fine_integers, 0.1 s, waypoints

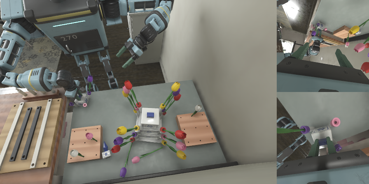R 393 -99 81, -1 0 -100, 93 -36 -1, 25. L 373 228 307, 14 -81 -57, 99 17 1, 90. Base. Camera 937 193 853, -52 11 -85, 26 96 -3
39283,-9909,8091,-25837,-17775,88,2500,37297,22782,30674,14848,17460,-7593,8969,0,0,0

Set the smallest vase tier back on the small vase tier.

39332,-9876,9837,-25806,-17805,189,20,37299,22781,30677,14753,17549,-7531,8969,30,39,-1
